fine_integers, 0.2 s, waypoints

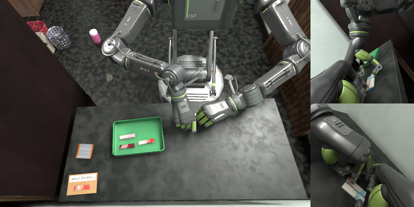R 563 -62 778, 4 2 -100, 92 38 4, 30, tips 16 16 107, 16 78 107, 6 44 74, -10 40 66, -21 39 60. L 556 -25 789, 25 -55 -80, -33 73 -60, 0, tips 21 -44 80, 17 -49 125, 6 -43 74, -10 -40 67, -22 -39 60. Base. Camera 843 -110 1512, -44 -11 -89, -7 99 -9
56323,-6246,77845,17348,25979,646,2968,1586,1591,10694,1595,7765,10740,612,4354,7409,-972,4043,6633,-2148,3893,6002,55586,-2519,78891,-6022,27955,-9373,0,2114,-4393,8027,1695,-4924,12491,589,-4346,7417,-987,-4002,6651,-2240,-3855,5976,0,0,0

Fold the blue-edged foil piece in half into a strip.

56722,-6217,78645,17343,25982,678,3020,1588,1712,10652,1613,7813,10815,613,4351,7332,-973,4048,6643,-2104,3896,6029,55611,-2595,78154,-6010,28030,-9262,0,2097,-4451,8017,1604,-5468,12574,587,-4347,7410,-989,-4002,6642,-2239,-3855,5968,36,12,3
